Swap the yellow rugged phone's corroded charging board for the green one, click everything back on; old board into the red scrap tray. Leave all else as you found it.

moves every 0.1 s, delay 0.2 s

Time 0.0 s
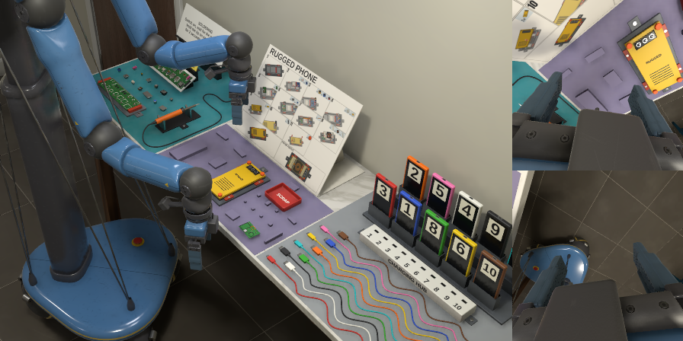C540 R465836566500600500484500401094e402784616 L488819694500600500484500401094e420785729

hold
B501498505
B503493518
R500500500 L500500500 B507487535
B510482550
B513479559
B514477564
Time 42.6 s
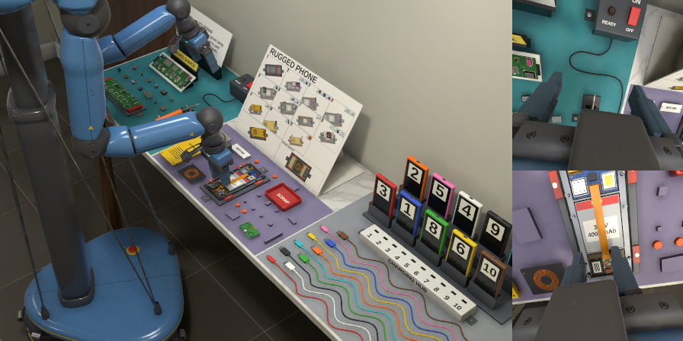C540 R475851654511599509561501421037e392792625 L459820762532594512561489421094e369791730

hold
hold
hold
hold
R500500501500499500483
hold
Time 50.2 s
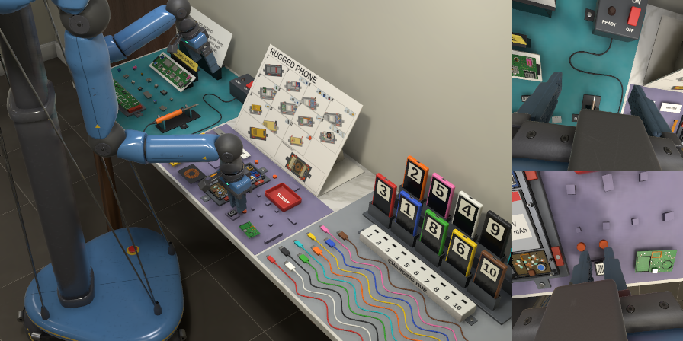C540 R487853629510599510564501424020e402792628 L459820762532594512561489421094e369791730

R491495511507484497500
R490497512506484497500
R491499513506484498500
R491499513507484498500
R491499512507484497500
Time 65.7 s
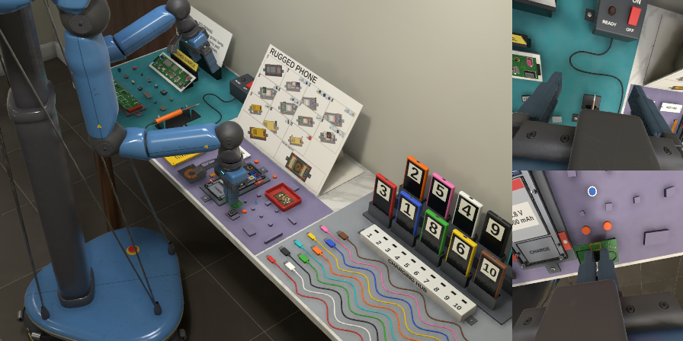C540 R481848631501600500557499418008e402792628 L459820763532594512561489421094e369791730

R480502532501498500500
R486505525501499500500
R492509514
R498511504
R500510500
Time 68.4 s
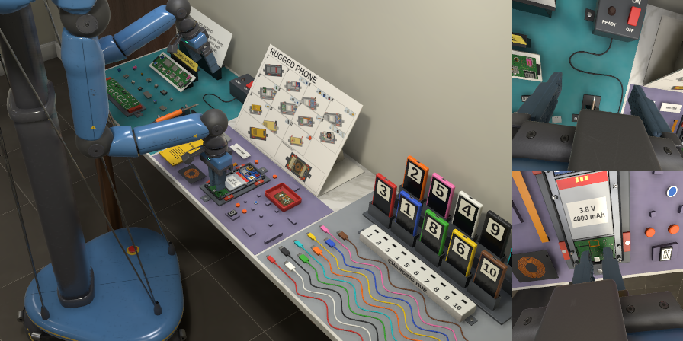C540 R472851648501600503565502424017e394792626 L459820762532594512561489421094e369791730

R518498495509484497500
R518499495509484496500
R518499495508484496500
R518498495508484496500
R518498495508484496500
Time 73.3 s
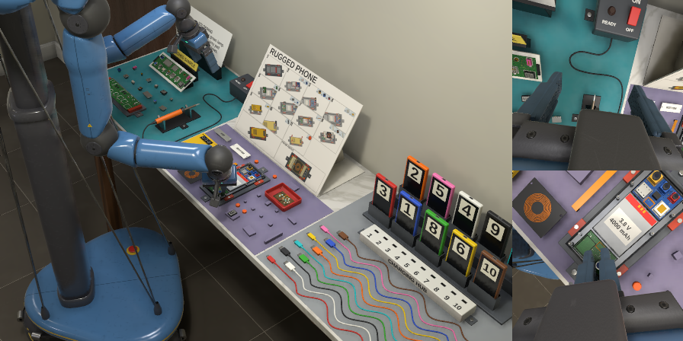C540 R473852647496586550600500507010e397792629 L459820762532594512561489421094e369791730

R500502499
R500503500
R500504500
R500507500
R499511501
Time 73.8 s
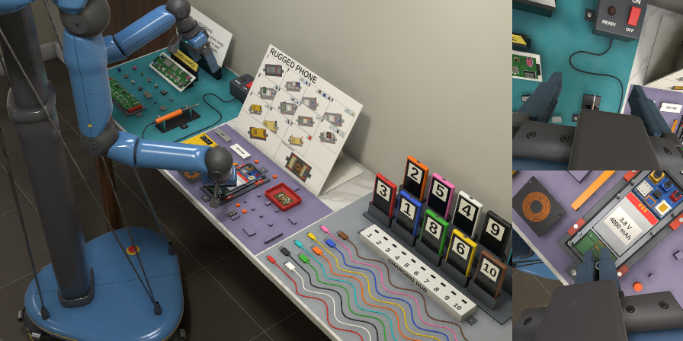C540 R473853647496586550600500507010e397792629 L459820762532594512561489421094e369791730

R499512501
R499511501
R499507500
R499502499
R499501499
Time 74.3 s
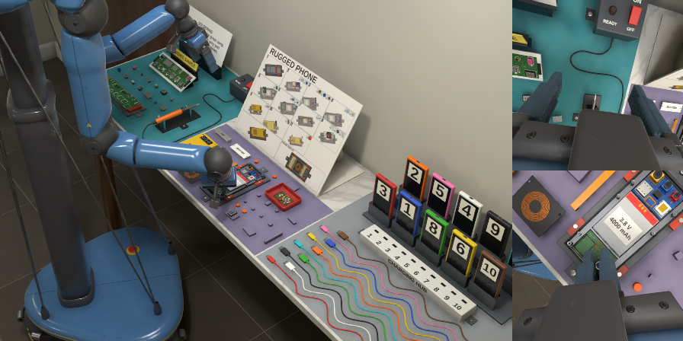C540 R473854647497586551600499507010e397792629 L458820763532594512561489421094e369791730

hold
hold
R500500500500500500500
hold
hold
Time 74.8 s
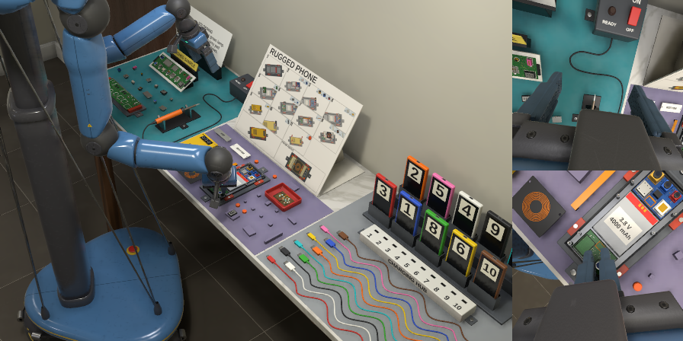C540 R473853647497586550600500507010e397792629 L458820763532594512561489421094e369791730

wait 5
R500500500500500500510
R500500500500500500504
hold
R500498500
R498496500
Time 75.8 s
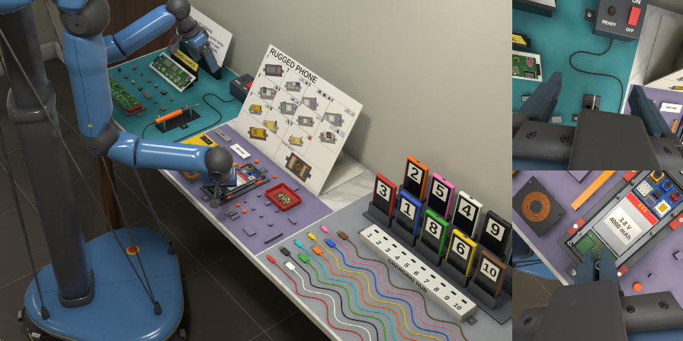C540 R473853647496586551600500507010e397792629 L459820762532594512561489421094e369791730

R499495500499500500500
hold
hold
hold
R500500500
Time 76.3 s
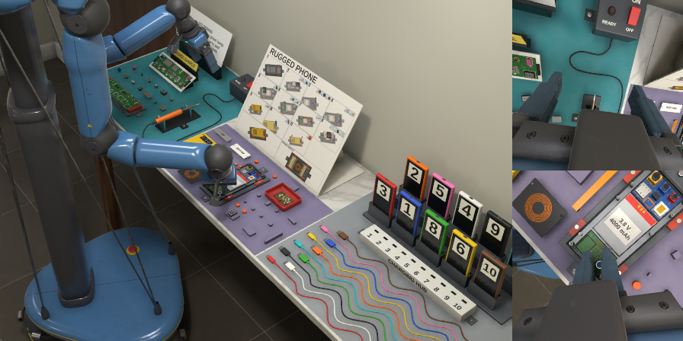C540 R473852647496587550600500507014e396792629 L459820762532594512561489421094e369791730

hold
hold
R500500500500500500486
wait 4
R500502500
R500504501
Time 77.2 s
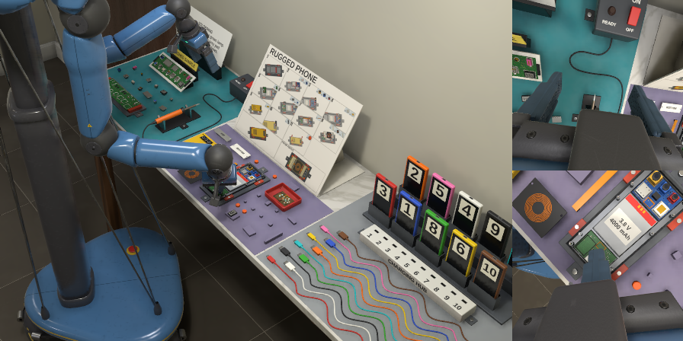C540 R473852647496587550600500507000e396792629 L459820762532594512561489421094e369791730

R500508502
R499512502
R499512502
R499510502
R500504501
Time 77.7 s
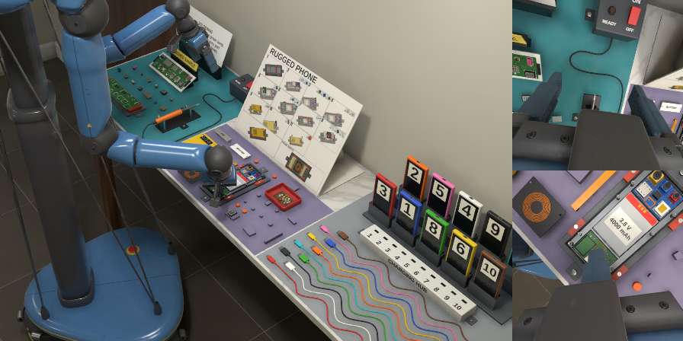C540 R473853647497587550600499507000e397792629 L458820762532594512560489421094e369791729

R500499500
R500498500
R499498501
hold
R499499500
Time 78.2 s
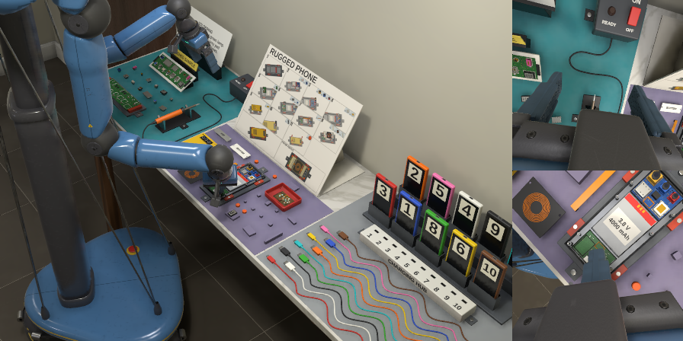C540 R473853647496587550600500507000e397792629 L459820762532594512561489421094e369791730

hold
hold
hold
R501500499
hold
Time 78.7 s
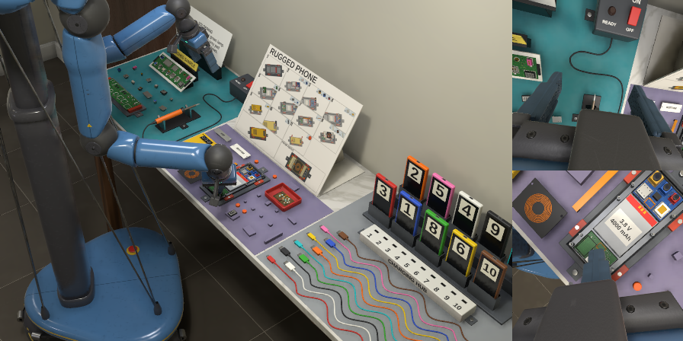C540 R473852648496587550600500507000e396792629 L459820762532594512561489421094e369791730

hold
R500499500500500500522
R501494499499503500500
R503489497497508501500
R505491493495512502500
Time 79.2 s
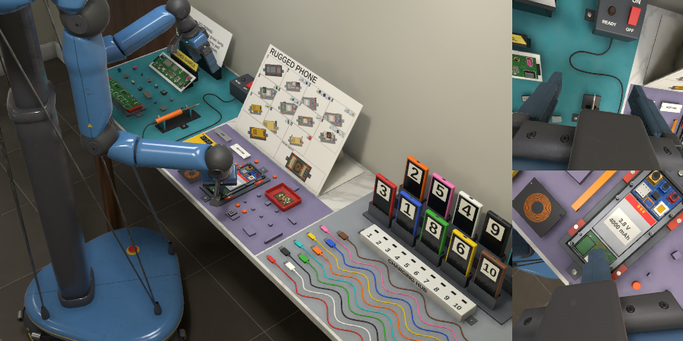C540 R473852647497587550600500507000e397792629 L459820762532594512561489421094e369791730

R508495489494516503500
R510498487494518503500
R510500487493517503500
R510501487493517503500
R510501487493518503500
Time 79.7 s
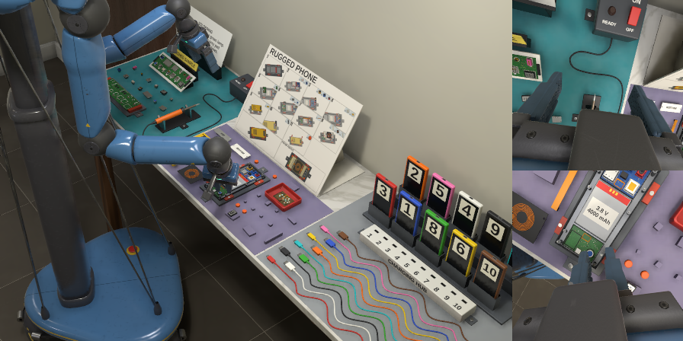C540 R477849642505591540598504479022e395792629 L459820762532594512561489421094e369791730

R510501488493518503500
R509500488493517503500
R509500487493517503500
R510501487493518503500
R510503488493518503500
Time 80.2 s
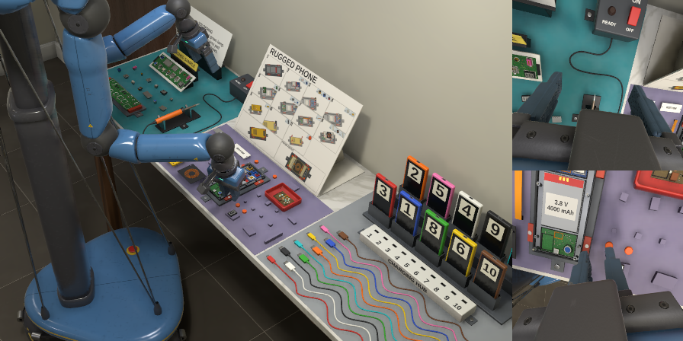C540 R482849635510596525585505447022e397792629 L459820762532594512561489421094e369791730

R509504489493517503500
R507507491494515502500
R505509494495512502500
R502507497497507501500
hold
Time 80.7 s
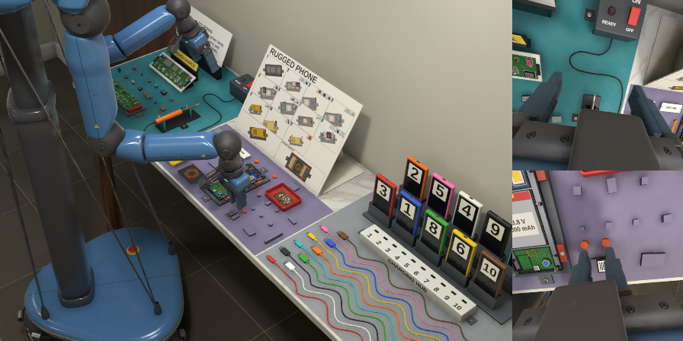C540 R487852629510599510563501423022e401792628 L459820762532594512561489421094e369791730

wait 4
R499500500
hold
hold
hold
R500503500
R500507500
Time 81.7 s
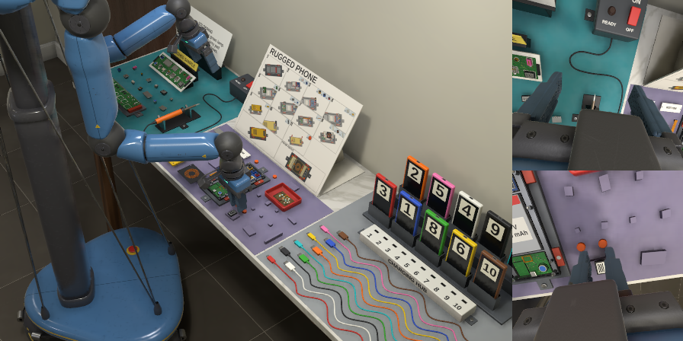C540 R487853628510599507560500420022e402792628 L459820762532594512561489421094e369791730

R500507500
R500505500500499500500
hold
R500501500
hold
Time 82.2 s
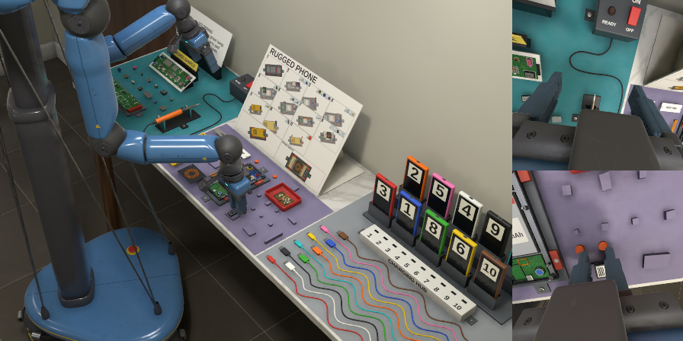C540 R487856628510599508561500421022e402792628 L459820762532594512561489421094e369791730

hold
R500499500500500500478
hold
hold
hold
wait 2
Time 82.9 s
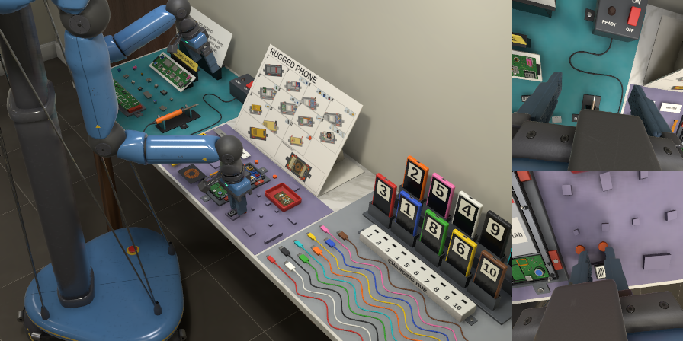C540 R487856628510599508561500421018e402792628 L459820762532594512561489421094e369791730

R499499500
R499490501
R497482506
R489483521
R481489535
R477494542
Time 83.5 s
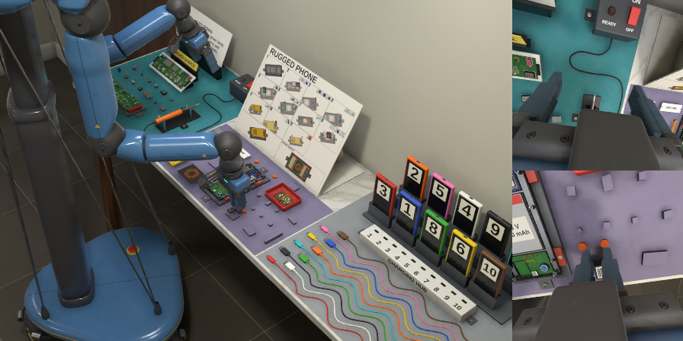C540 R487852630510599508561500421016e401792628 L459820762532594512561489421094e369791730

R477498543
R480503538
R484506530501501501500
R491510518
R497512507
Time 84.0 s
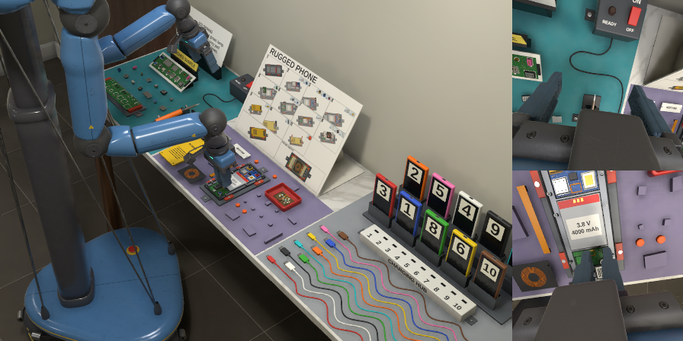C540 R476849651510599507561499421016e393792626 L458820763532594512561489421094e369791730

R499508502
hold
hold
R500501500
R500503500
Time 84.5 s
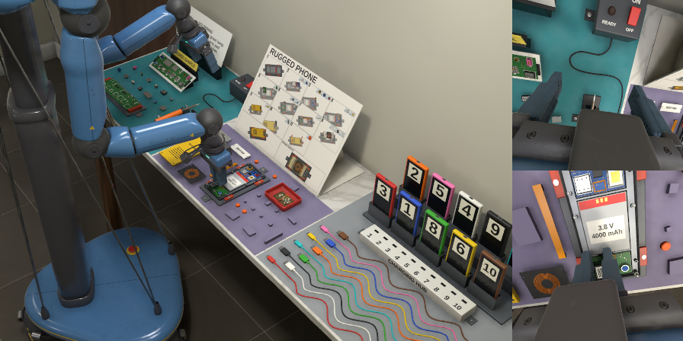C540 R473854656509599508560500420016e392792625 L459820762532594512561489421094e369791730

R500504500
R500503500
hold
R500501500500500499500
hold
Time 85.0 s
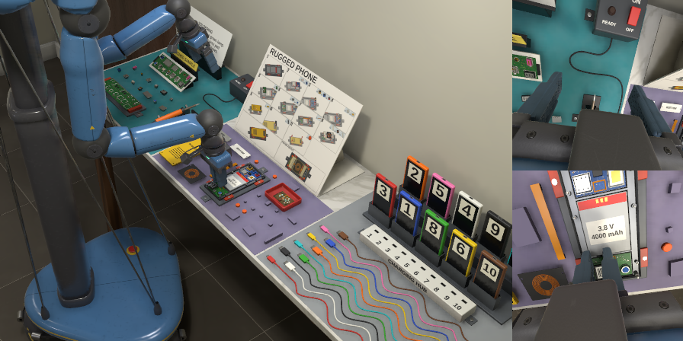C540 R473855656509599507560500420016e392792625 L459820762532594512561489421094e369791730

hold
R500501500500500500510
R500501500500500500504
R500499500
R500496500
R499495501
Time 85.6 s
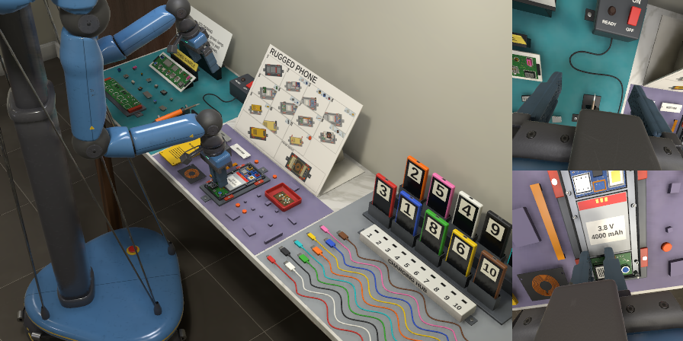C540 R473855655510599507560499420025e392792625 L459820762532594512561489421094e369791730

hold
R500499500
hold
hold
hold
hold
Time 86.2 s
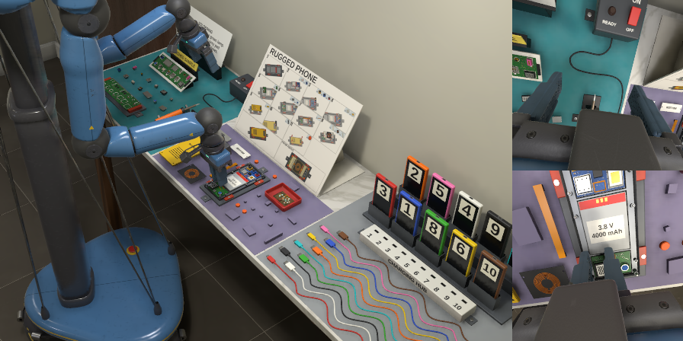C540 R473853656510599507560500420020e392792625 L459820763532594512561489421094e369791730

R500499500500500500480
hold
hold
hold
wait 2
R499500500
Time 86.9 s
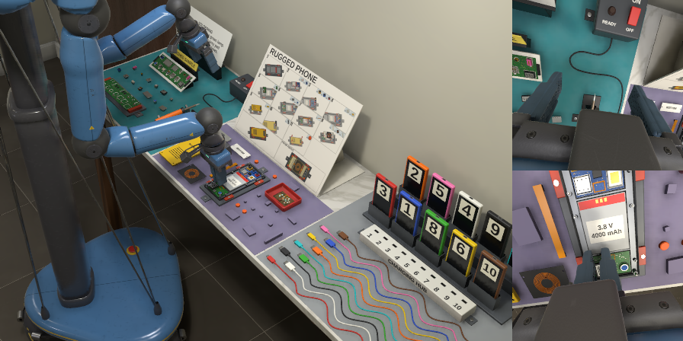C540 R473853656510599507560500420004e392792625 L459820762532594512561489421094e369791730

R495500497
R492500494
R494502495
R498504498
R500508500
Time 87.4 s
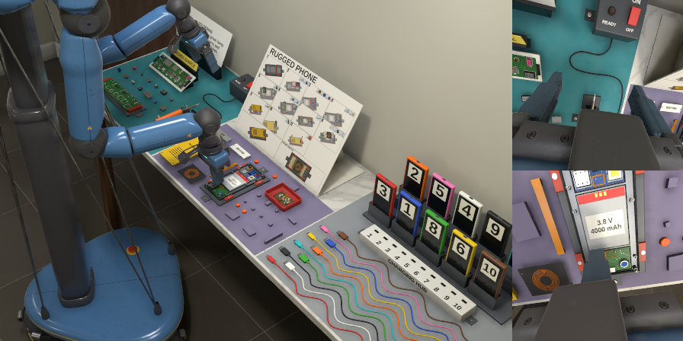C540 R471853654510599507560500420000e390791624 L459820762532594512561489421094e369791730

R501513500
R501513500
R501511500
R500505500
R500499500
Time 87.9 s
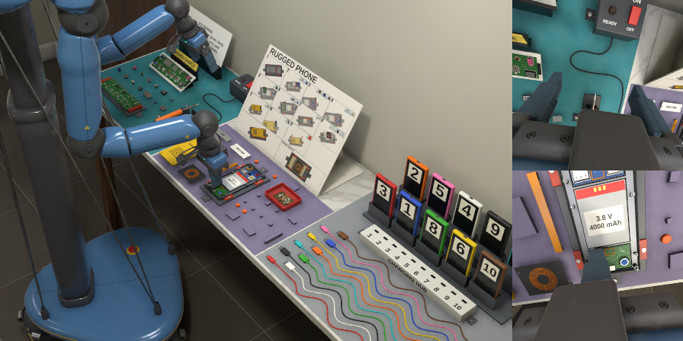C540 R471854654510599507560499420000e390791624 L458820762532594512560489421094e369791729

R500497500
hold
hold
hold
R501493504500500501516
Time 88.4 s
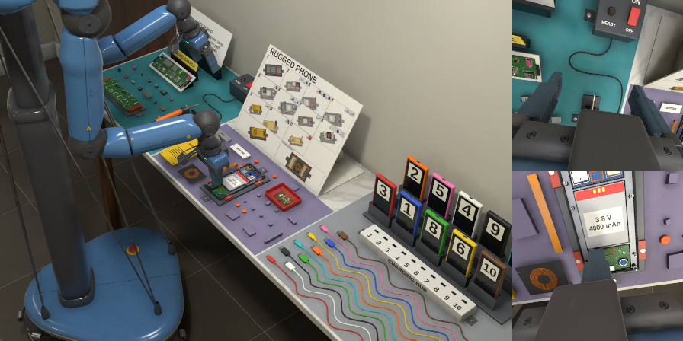C540 R471854654510599507560500420000e390791624 L459820762532594512561489421094e369791730

R503488510499500502500
R506491525497500503500
R507497538496500504500
R507502539497500505500
R505506533497500505500
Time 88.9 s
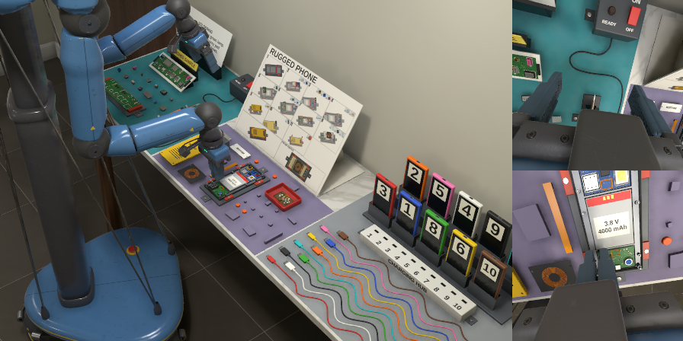C540 R472850659507600505560500420015e394792625 L459820762532594512561489421094e369791730

R503510521498500503500
R501512509499500502500
R500508502
hold
R500500500
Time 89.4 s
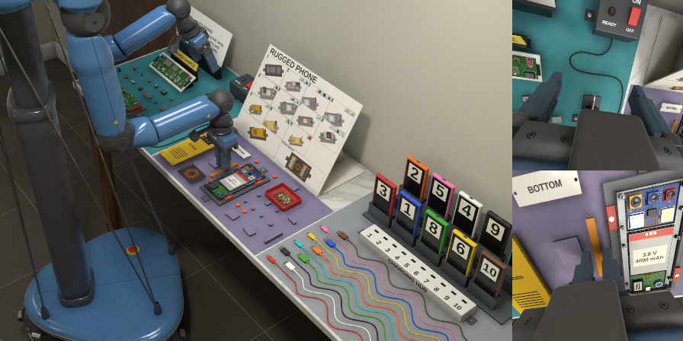C540 R475854674500600500560500420016e407792632 L459820763532594512561489421094e369791730

hold
R500501500
R500504500
R500507500
R500507500
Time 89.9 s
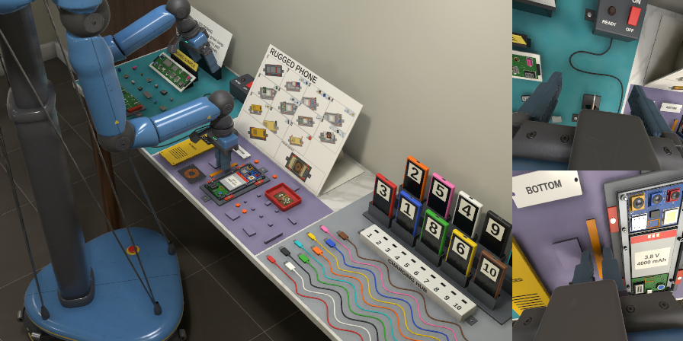C540 R475855674500600500560500420016e407792632 L459820762532594512561489421094e369791730

R500505500
hold
hold
hold
R499500499500500500484
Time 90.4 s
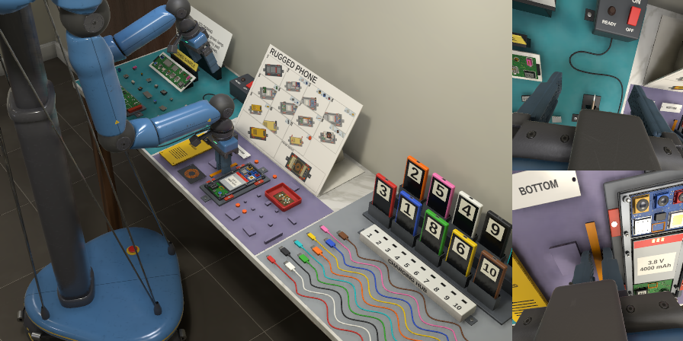C540 R475858674500600500560500420016e407792632 L459820762532594512561489421094e369791730

hold
R500500500
hold
hold
hold
R500494499
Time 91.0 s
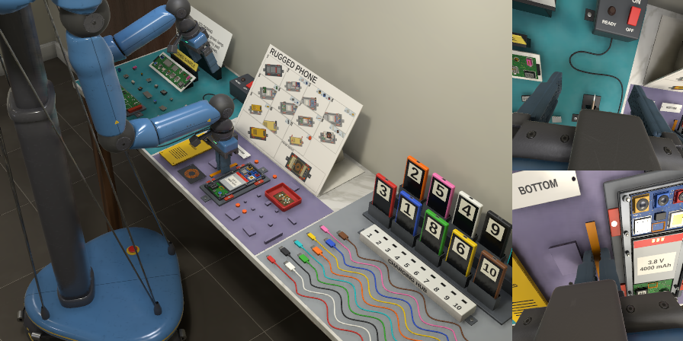C540 R475858674500600500560500420010e407792632 L459820762532594512561489421094e369791730

R501485498
R506481489
R513482475
R518488466
R518497467
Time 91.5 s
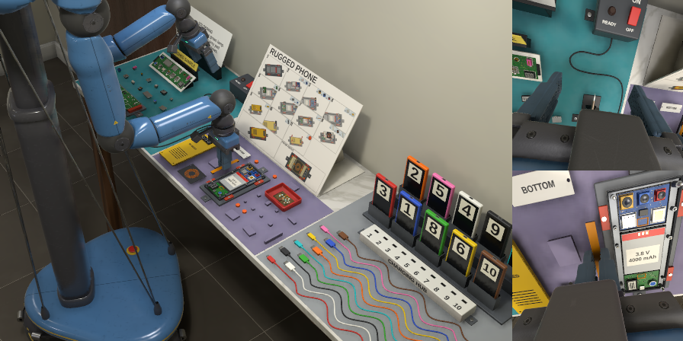C540 R477852671500600500560500420010e407792631 L459820763532594512561489421094e369791730

R513506476
R506511488
R502510496
hold
hold
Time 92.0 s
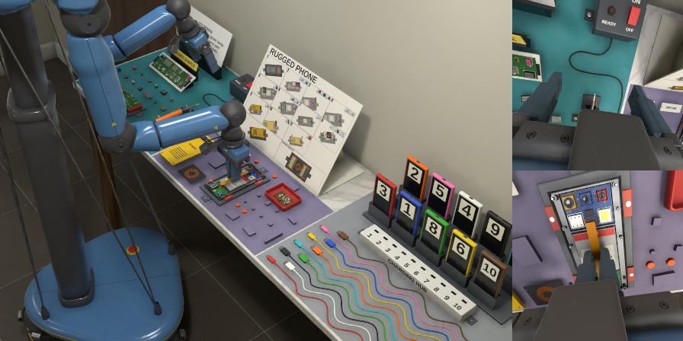C540 R483853658500600500560500420010e408792631 L459820762532594512561489421094e369791730

hold
hold
R499501500500499500500
R499503501
R500504501
R500503500
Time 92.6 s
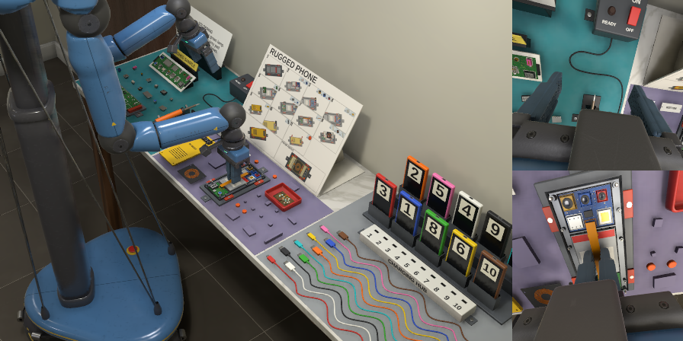C540 R483854658500600500561500421010e408792631 L459820762532594512561489421094e369791730

hold
R500501500
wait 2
R500501500500500500510
R500501500500500500505
hold
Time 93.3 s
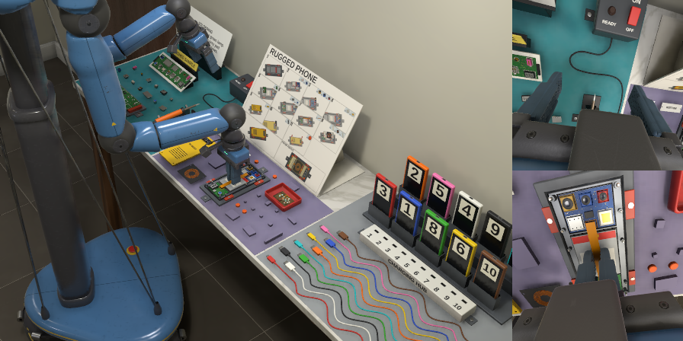C540 R483855658500600500561500421010e408792631 L459820762532594512561489421094e369791730

hold
hold
hold
R500499500
R500497500
R500496500
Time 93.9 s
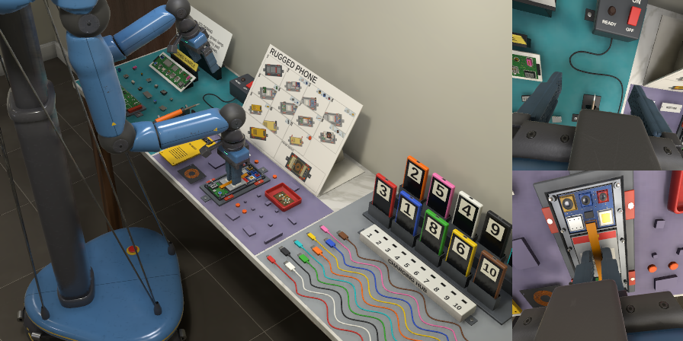C540 R483855658500600500561500421015e408792631 L458820762532594512561489421094e369791730

hold
hold
hold
R500499500500500500485
hold
hold
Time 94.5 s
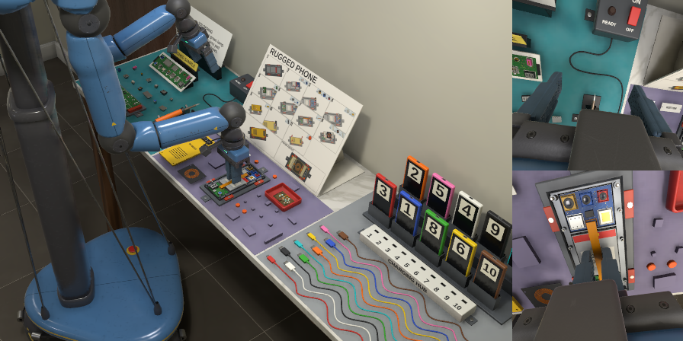C540 R483854658500600500561500421015e408792631 L459820762532594512561489421094e369791730

hold
hold
hold
R500501500
R500503500
R500506500
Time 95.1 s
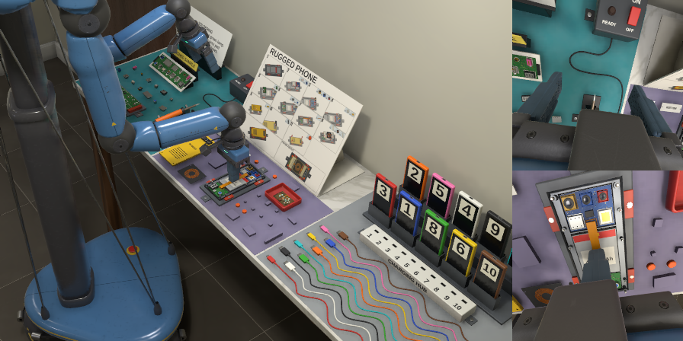C540 R483853658500600500561500421000e408792631 L459820762532594512561489421094e369791730

R500511500
R500513499
R500514499
R500510499
R500502499
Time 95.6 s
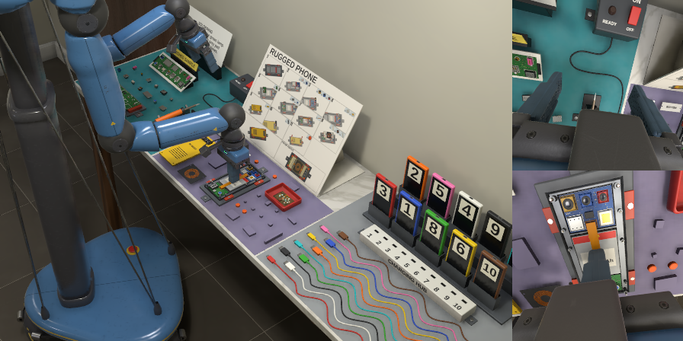C540 R483854658501600500561500421000e409792631 L458820762532594512560489421094e369791730

R499498499
hold
R499498500
hold
hold
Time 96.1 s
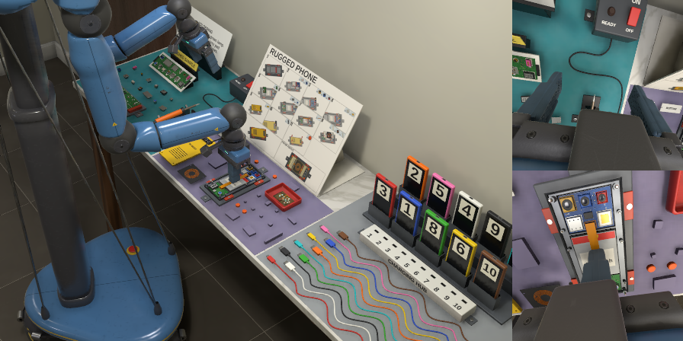C540 R484854658500600500561500421000e408792631 L459820762532594512561489421094e369791730

hold
hold
R501500500
R501500500
hold
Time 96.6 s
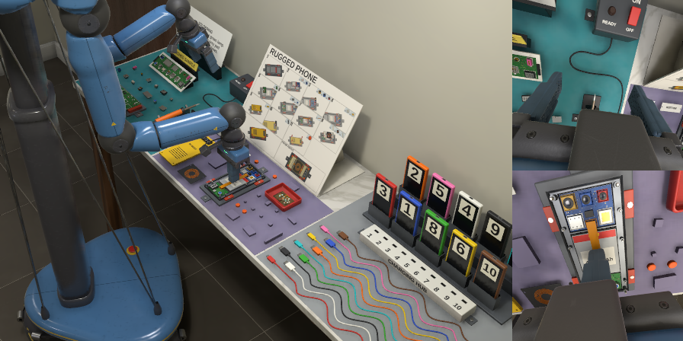C540 R483854658500600500561500421000e408792631 L459820762532594512561489421094e369791730

hold
hold
R498494501500501500540
R493488502500501500540
R481490505500500500540
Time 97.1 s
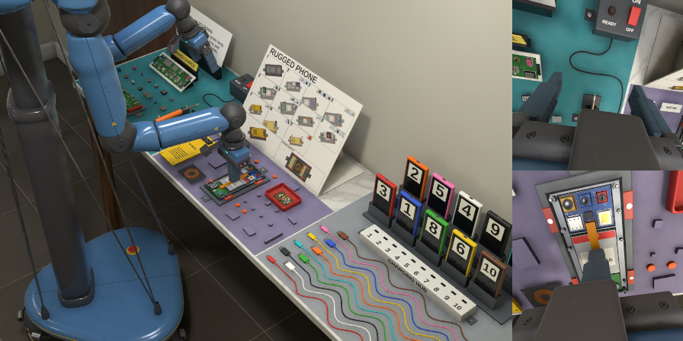C540 R483854658500600500561500421000e408792631 L459820762532594512561489421094e369791730

R469495509500500500540
R463498512500500500540
R461500513500500500540
R461501513500500500540
R463501512500500500540
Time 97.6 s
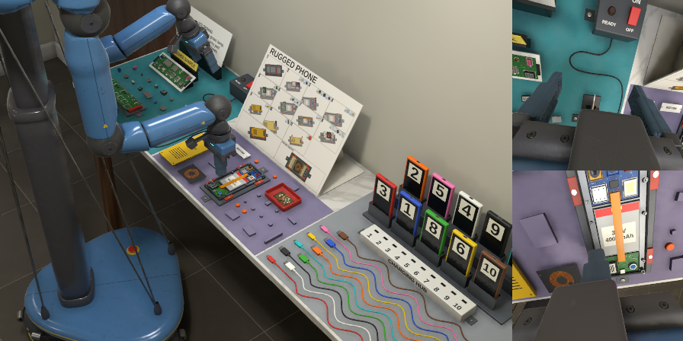C540 R471850662500600500560500420000e399792627 L459820762532594512561489421094e369791730

R469503510501500501540
R475507507501500501540
R485510505500500500531
R494510502
R498506501
